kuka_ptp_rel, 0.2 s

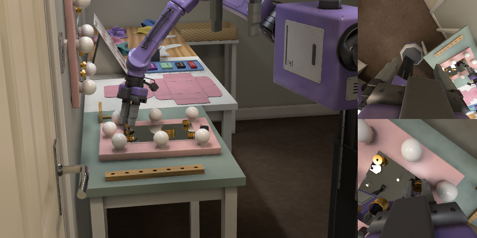R joints 132 44 -2 92 -12 -30 -45, 528 -436 56, 27 17 -95, 53 -85 0, 24. L joints 154 40 59 98 94 123 -146, 419 180 454, 0 0 -100, 46 -89 0, 94. Torso joints 765. Base. Camera 967 1364 662, -31 -90 -31, -94 33 -2

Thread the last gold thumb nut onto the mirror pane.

R: PTP_REL {A1 0.29, A2 -3.68, A3 -2.45, A4 1.70, A5 2.39, A6 4.35, A7 6.00}
R: GRIP(0.0)
L: PTP_REL {A1 0.04, A2 0.07, A3 -0.02, A4 0.05, A5 -0.02, A6 0.02, A7 -0.02}
